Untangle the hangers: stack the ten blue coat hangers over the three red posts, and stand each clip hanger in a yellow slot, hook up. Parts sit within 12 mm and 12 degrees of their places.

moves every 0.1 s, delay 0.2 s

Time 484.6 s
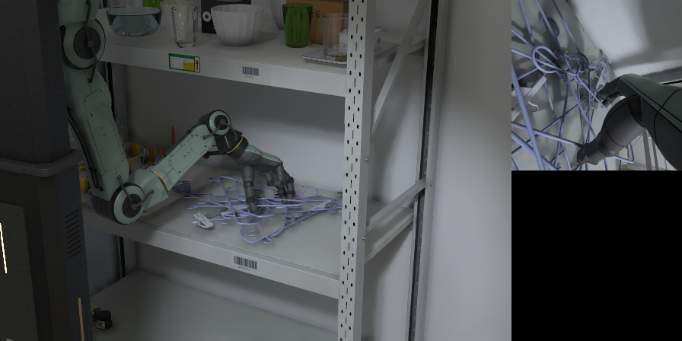C521 R512713750526589462578504562096t519498649i531613650m508612650r487549572e421687690

hold
hold
R499495502499500498500r500501499
R498490503498500496500
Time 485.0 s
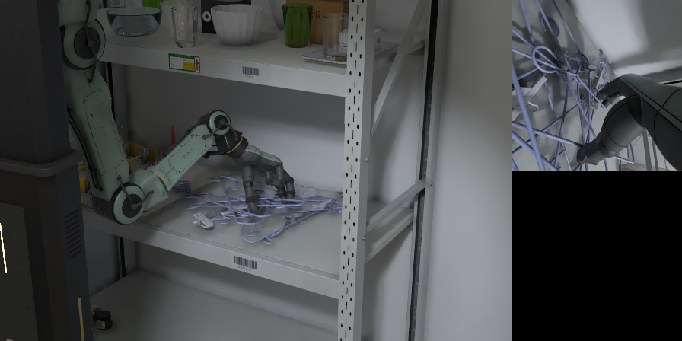C521 R512713750526589462578504562096t519498649i531613650m508612650r487551568e421687689

R497484505497499493500
R496479507496499491500
R496476508496499491500
R496477508496498491500
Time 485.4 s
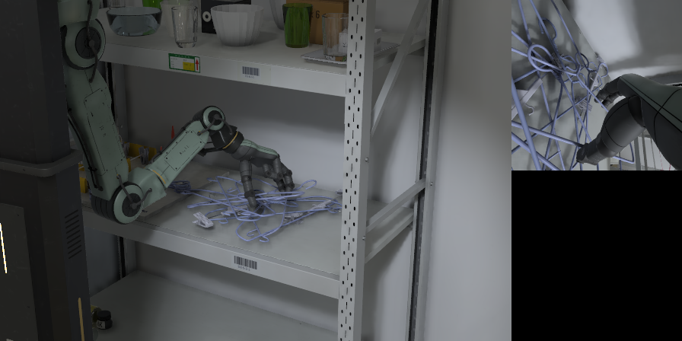C521 R511706752535584458578499563096t520498649i531613650m509612650r487552568e420687691

R496478507496498491500
R497479507496499491500
R497479507496499491500
R496479507496498491500
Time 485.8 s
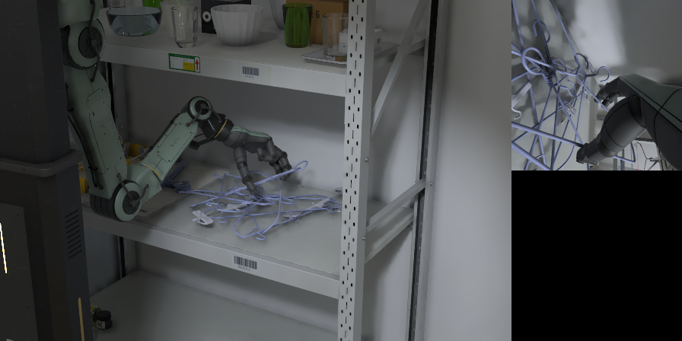C521 R510696755547575454576492565095t520498649i531613650m509612650r487552568e419687693

R497483506497499492500
R498488504498500494500
R499493502
hold
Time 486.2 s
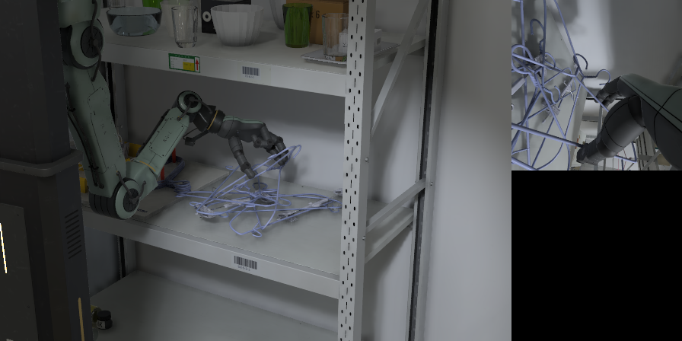C521 R509688757556567451573487567095t519498649i531613650m509612649r487552568e418686695

hold
hold
R498496501500500497500
R494491502500501495500
R490486503500502493500
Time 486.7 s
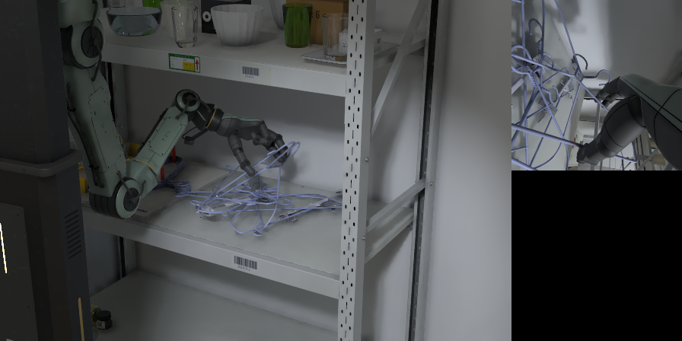C521 R509688758556566451573487567095t519498649i531613650m509612649r487552568e418686695

R487481504499502490500
R486480505498502489500
R485481505499501488500
R483484503501495485500
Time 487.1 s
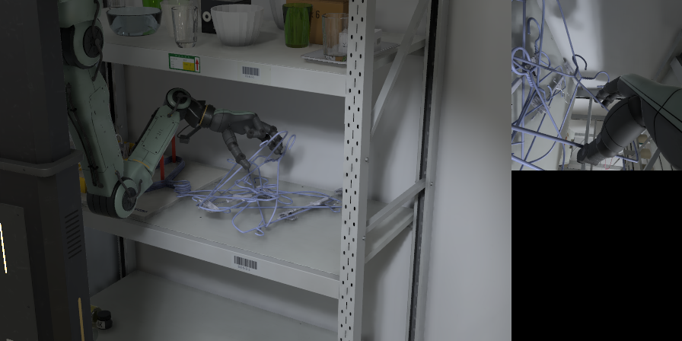C521 R504680759563558449573479566095t519498649i531613650m509612649r487552568e415686696

R482487500503489483500
R487489498505486484500
R495492497505484488500t503523502m499488500
R507495497506482493500
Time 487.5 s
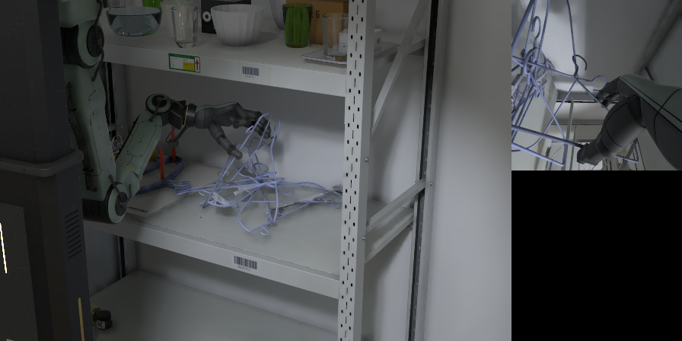C521 R498673761579543457559463572095t519498649i531613650m509612649r487552568e409689684

R516498496506481496500
R517498495505484498500
R512498496504488499500
R506498498503493499500
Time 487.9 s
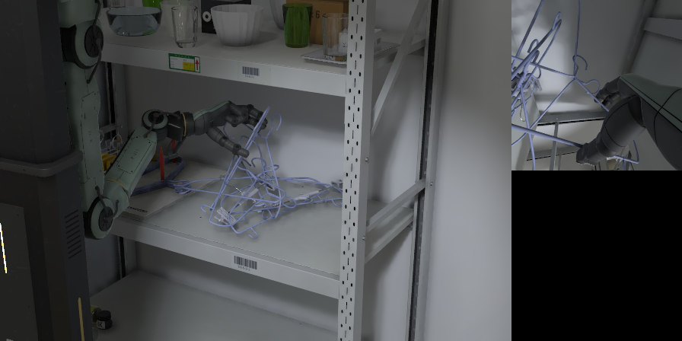C521 R502671760591538483535452581096t520497649i531613650m508611650r487552568e404690670

hold
R501500500
hold
hold
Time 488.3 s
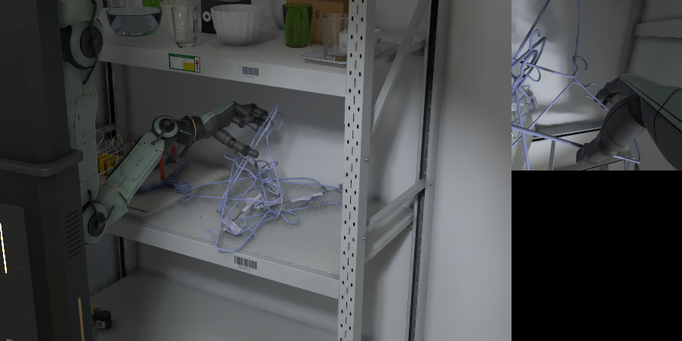C521 R504670760592537492527450582095t520497649i531613650m508611650r487552568e403690668

hold
R504501497503498503500
R507503494505495506500
R509504492505493507500
R510504492505493507500
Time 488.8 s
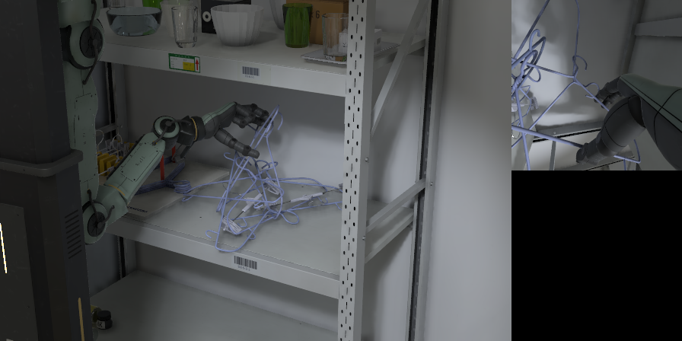C521 R506671760591540495527449582095t520497649i531613650m508611650r487552568e402690667

R510504492506494508500
R510505492506493508500
R510505492505493507500t500523501m500491499
R509504492505494507500
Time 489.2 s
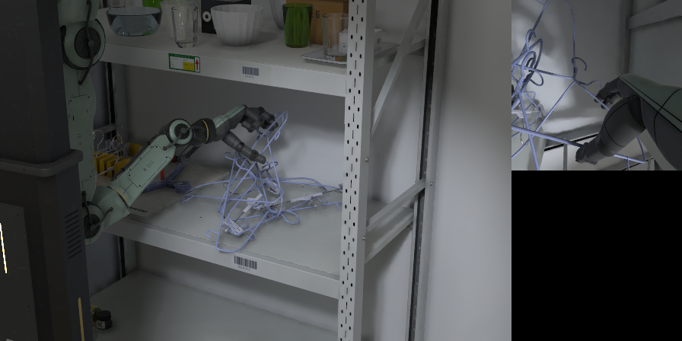C521 R510673757586551508524445580094t521498649i531614650m508609650r487552568e400690667

R509504493505494507500
R510504493505493508500
R511505493506493508500
R511505492506493508500
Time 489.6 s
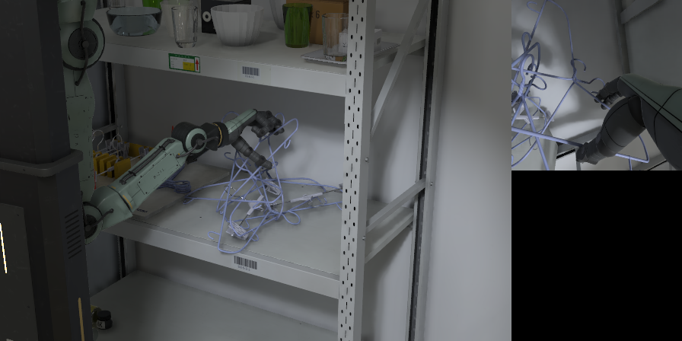C521 R514676754578558521522442578093t520499649i531614650m508608650r487552568e401690669

R512506494505493508500
R514510499504492508500
R516512504503492507500
R515513508501494505500
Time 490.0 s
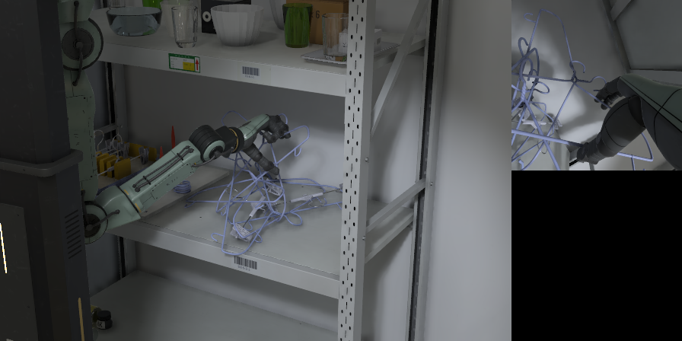C521 R518679752568565534521438576093t520499649i531614650m508608649r487552568e406690672

R514513511500495503500
R514514513500495503500
R514515513500495503500
R514514512500495503500
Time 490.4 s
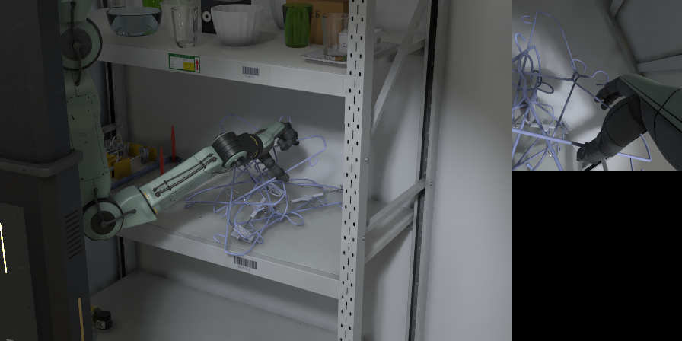C521 R525685756559569542518439577093t520499649i531614650m508608650r487552568e415689676

R513512510500495502500t500521502i499486502
R510509508500496501500
R506506505500498501500
R502503502
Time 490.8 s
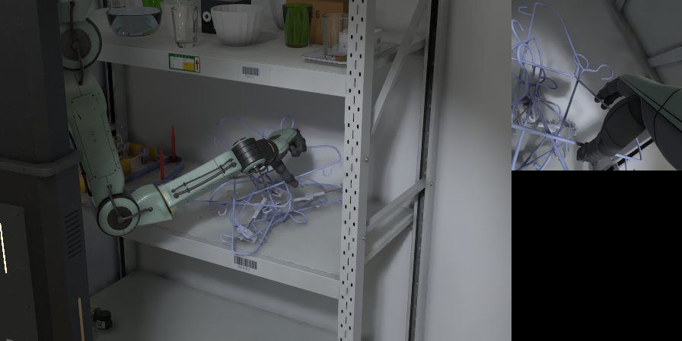C521 R530691761553572545514440579093t520499649i530614650m508609650r487552568e424688679

hold
hold
R499503504498498500500
R499507508495497501500
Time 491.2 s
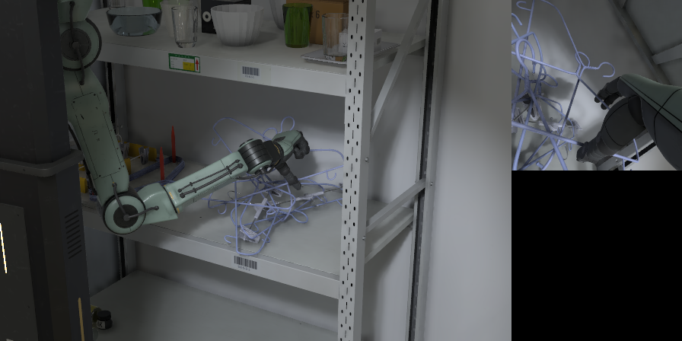C521 R531692762551573545515441579093t520499650i530614650m508608650r487552568e424688679

R498512512490496503500t499521501
R495516516486494505500
R495517518485493506500
R495517518485493506500
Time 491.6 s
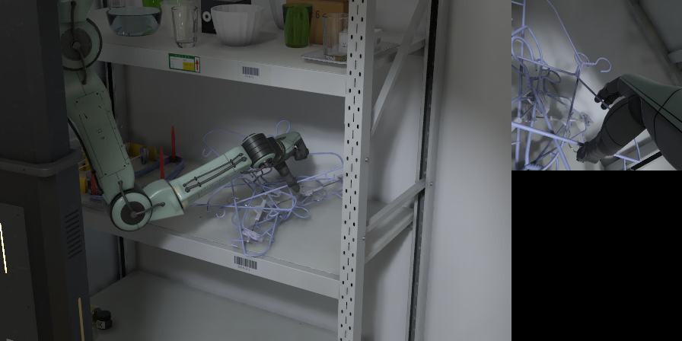C521 R530698767544582537512454588093t519500650i530614650m508608650r487552568e430686683

R496516517485494506500
R495516517485494505500
R494514516484494501500
R493511514483493496500
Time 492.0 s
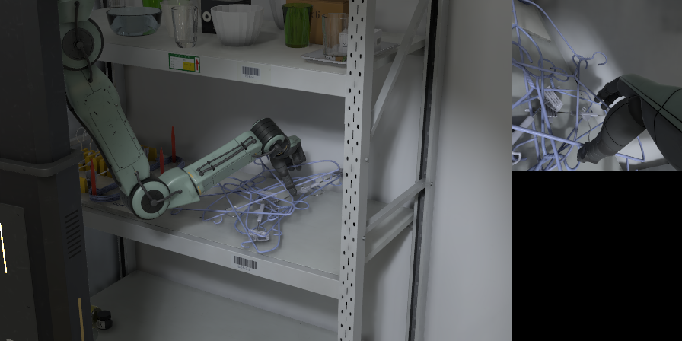C521 R527706774534592519506477597092t518500649i530614650m508608650r487552568e439682691

R491506513486492492500
R490500513491492490500
R489491514496490490500
R488486514500489492500
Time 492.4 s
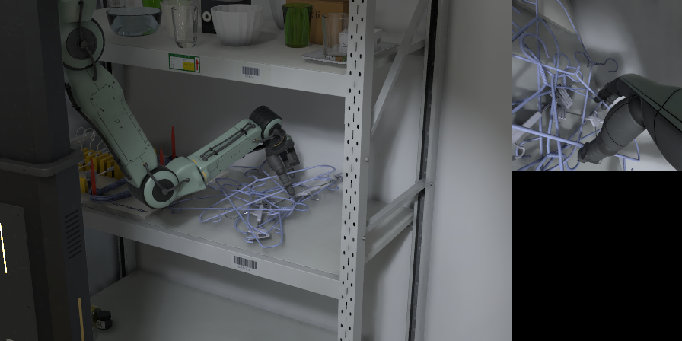C521 R524709779542591504494498600092t518499649i530614650m508608650r487552568e441680698

R490487512502491494500
R494491508502494496500
R497496504
R499499501501499500500t502521501m500493500
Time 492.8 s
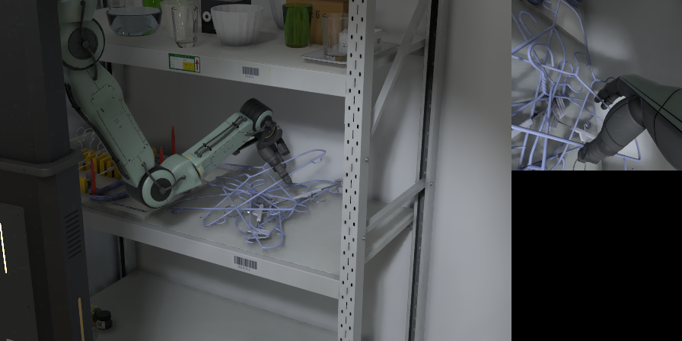C521 R520703785549586511481499598092t518499649i530614650m508608650r487552568e439680699

hold
R500500500
hold
R501497496503502500500
R503494491506504500500
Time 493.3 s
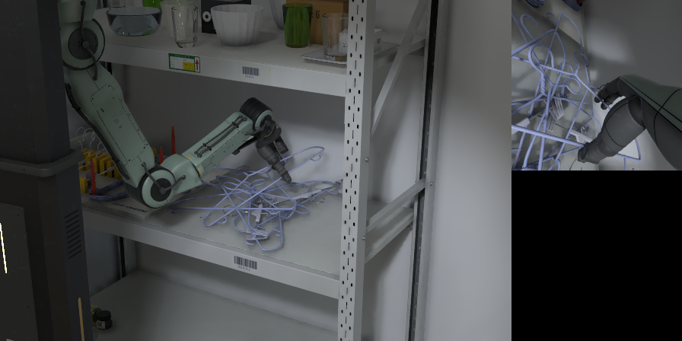C521 R520703785549586512480498598092t518500649i530614650m508608650r487552568e439680699

R505492485509506500500
R507489482511508500500t503521501
R506488479512509501500
R507487478513510501500
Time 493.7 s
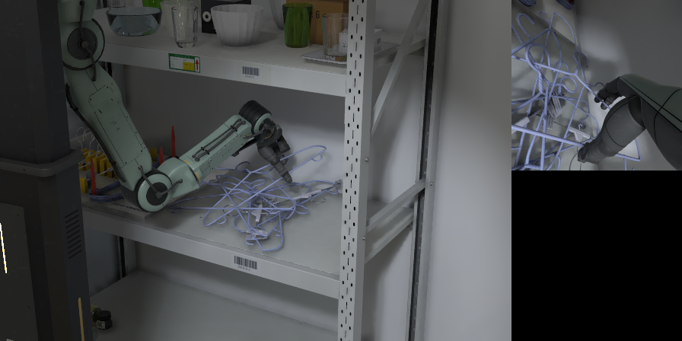C521 R522700781550585517487488598092t518500649i531614650m508608650r487552568e435683693

R508488479513510500500
R509490480512509500500
R511495482508507502500
R515499484504506503500
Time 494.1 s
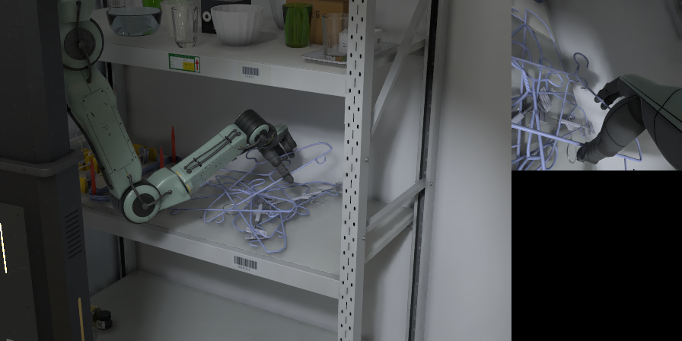C521 R525695772552581526501468595092t520500649i531614650m508608650r487552568e429686685

R517501485502505503500
R518502485502505504500
R518502485502505504500
R518502485501505504500
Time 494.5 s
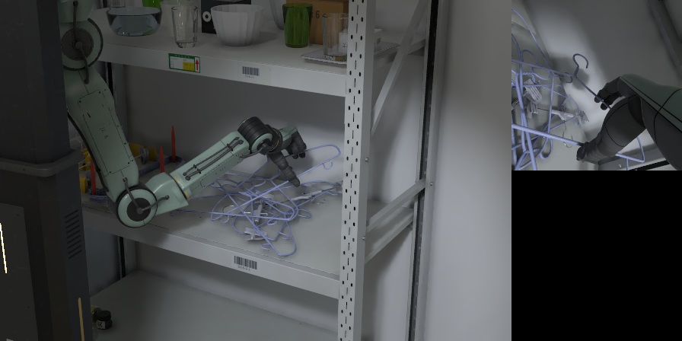C521 R532694764551582528511462592091t520500649i531614650m508607650r487552568e431686684

R518501484501505503500
R518501484502505503500
R517501485502505504500
R516500487501504503500
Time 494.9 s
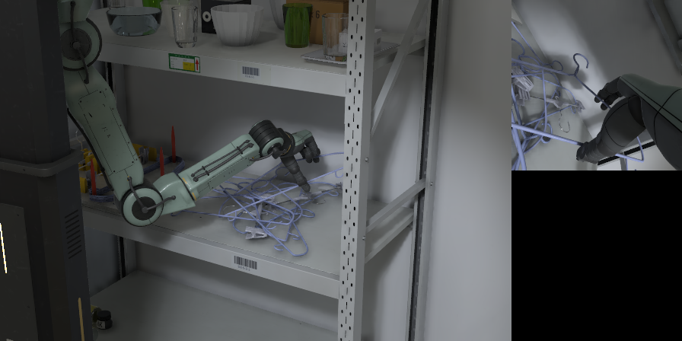C521 R540695757548584526521460589091t520500649i531614650m508607650r487552568e435685683

R515496492502505500500
R515490496503506498500
R513485501503506495500
R511483506503506493500
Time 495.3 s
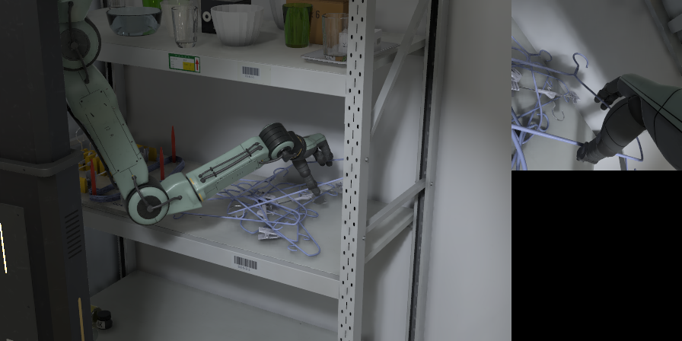C521 R547694752547585526529458586091t519500649i531614650m508607650r487552568e439683683

R506484510502505494500
R501486512500503496500
R498489512500502497500
R497493510500501498500
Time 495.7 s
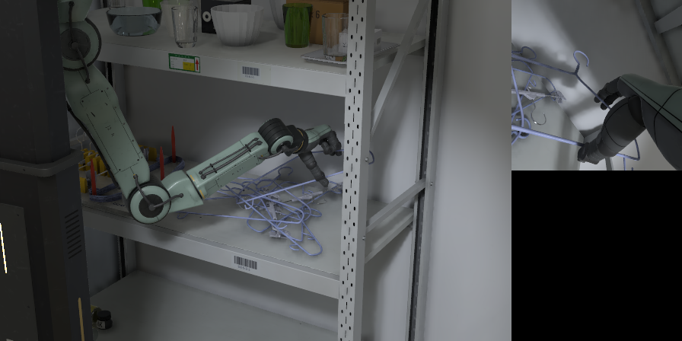C521 R551687755555580525531453583091t518500649i531614650m509607650r487552568e439683685

R497497505
hold
hold
Rt505521501
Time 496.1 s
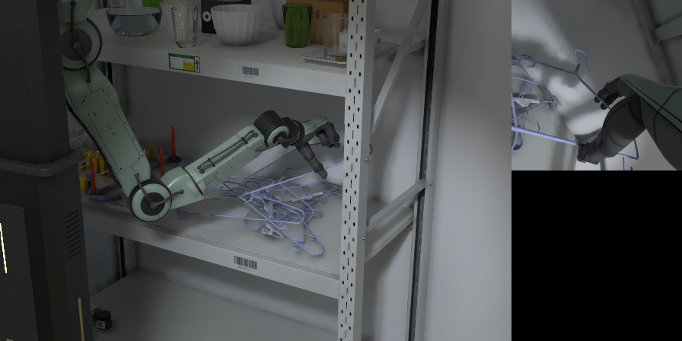C521 R550684759557579524530453583091t518500649i531613650m509607650r487552568e439683686

R500500500500501500500
R499501496499503500500
R498501492498505499500
R495501487497507499500
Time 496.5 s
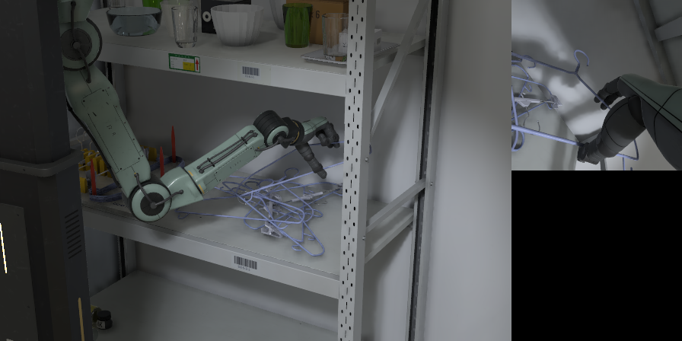C521 R550684758557579522532454583091t519500649i531614650m509607650r487552568e438683686

R494502483497509499500
R493502480496510499500
R493502480495510499500
R492504482495510499500
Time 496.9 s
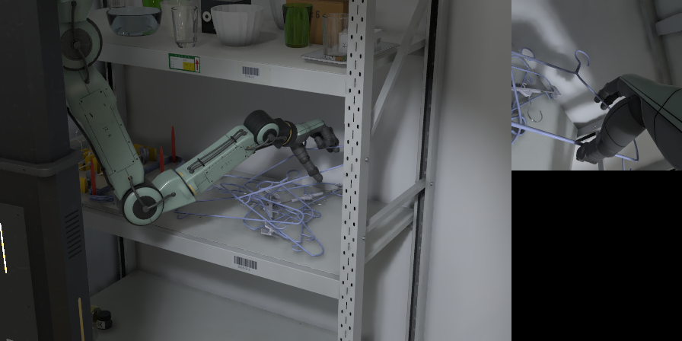C521 R547685750560579511541458581091t521500649i531614650m509607650r487552568e432685684

R492505485494510498500t500521501i499486501m499494499
R490507497492510495500
R486509509492508492500
R482508509498505491500
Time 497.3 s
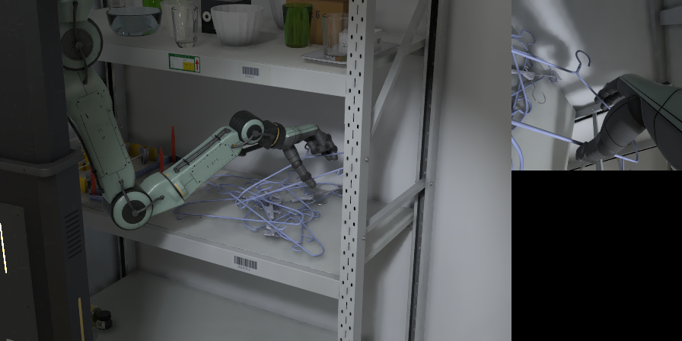C521 R544687744563577495552463577091t521500649i530613650m508607650r487552568e426687683

R478506502505503492500
R476504496511500494500
R476503495513498495500t500520502
R479504500510497497500
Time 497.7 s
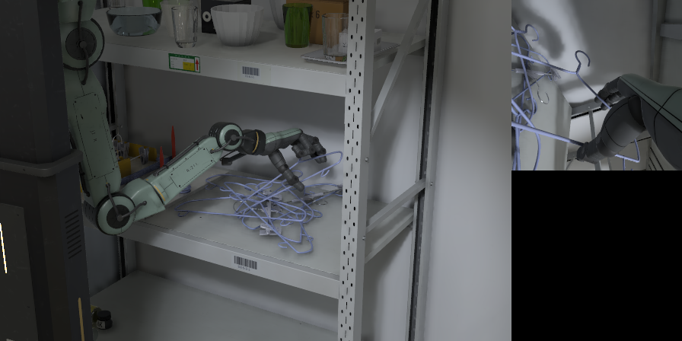C521 R535690745571570496550453573091t520500649i530613650m508607650r487552568e414689677

R482504506505496499500
R487504508502496500500
R491503506501497500500
R495501503
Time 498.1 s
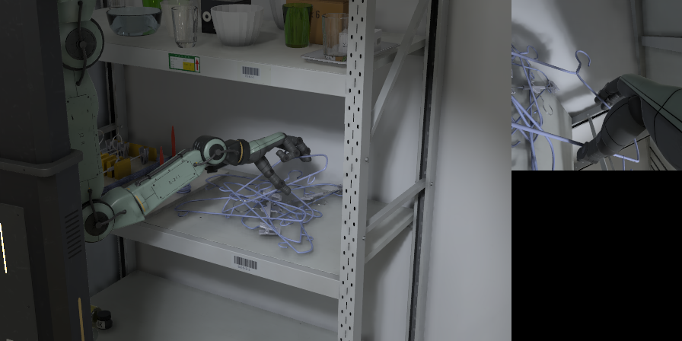C521 R527691747573568506546445570091t519499650i530613650m508607650r487552568e406690672

R498500501500499500500
hold
hold
R497497500498499499500
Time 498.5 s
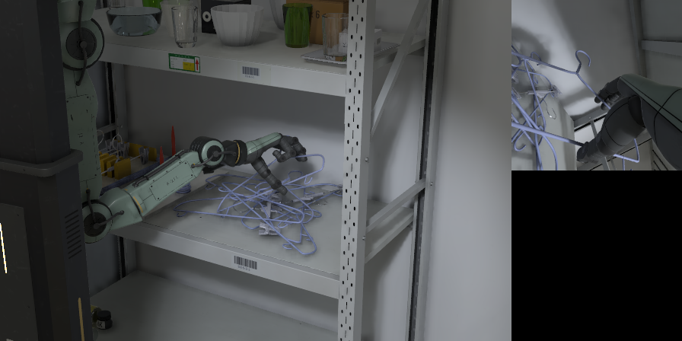C521 R525691748573568508545445570091t519499650i530613650m508606650r487552568e405690672

R494492499496498497500
R491488499494498495500
R492485500494497495500t499521501i500487502m500495500
R501484502498495498500
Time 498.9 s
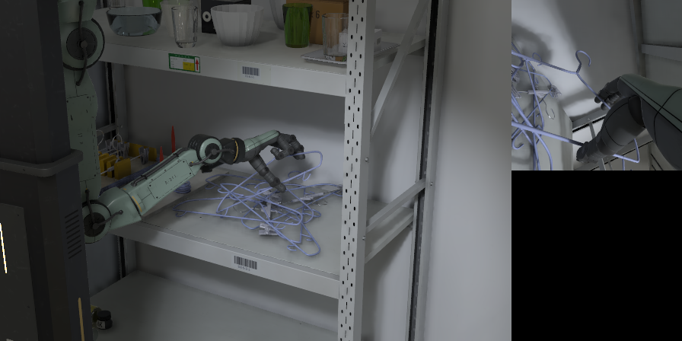C521 R523688748575566506541447574091t520499650i530613650m508606650r487552568e404690671

R511485505503493501500
R517487507505493503500
R518488506506494505500
R520489503506496506500i499484501
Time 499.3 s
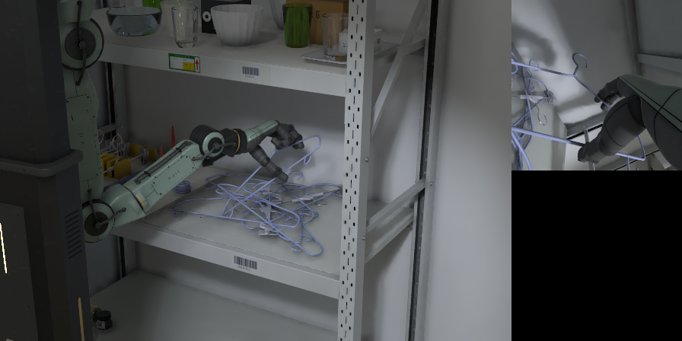C521 R526682750574566514534446576091t517500650i531614650m508606650r487552568e409690674

R522491500505499505500
R523493498505501505500t504520501
R523493497504502506500
R523494497503503506500t506520501i498486501
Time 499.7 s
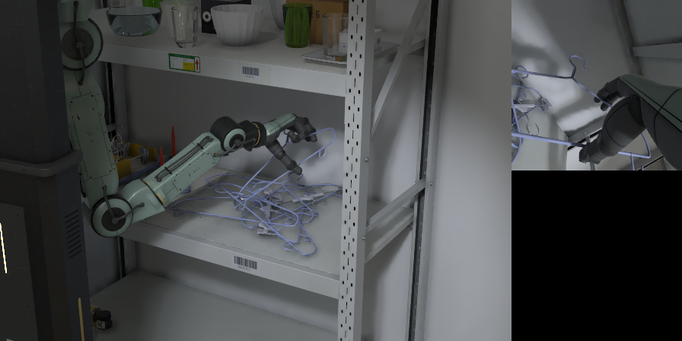C521 R536678751568570521537443573089t516500649i532613650m508605650r487552568e419689678

R521496499502503507500
R519502504498504512500
R516507509494505516500
R515508511493505517500
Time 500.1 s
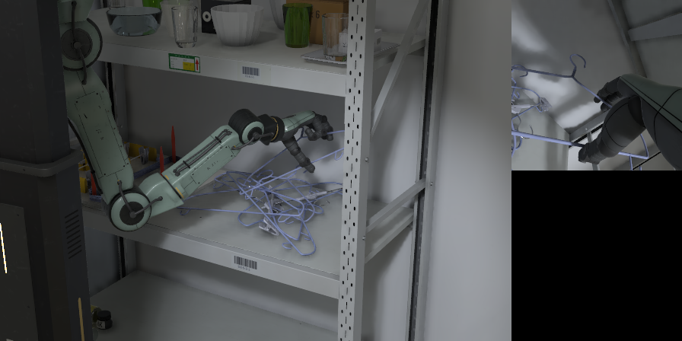C521 R545677751558579519547448571089t517500649i531613650m508604650r487552568e431686683

R513508510493504517500
R510506507494503514500t505521502m500499500
R507504505495503509500
R503501503498502505500
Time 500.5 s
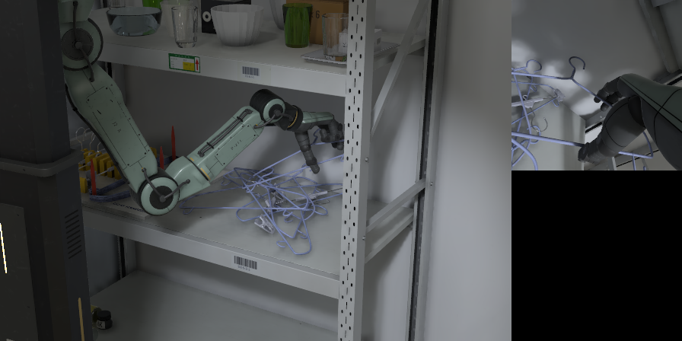C521 R550682754538592507561469573088t518500649i531613650m508603650r487552568e446679692

hold
R500499500
Rt506520501i497485502
R500500501500501499500
R498502504499499496500
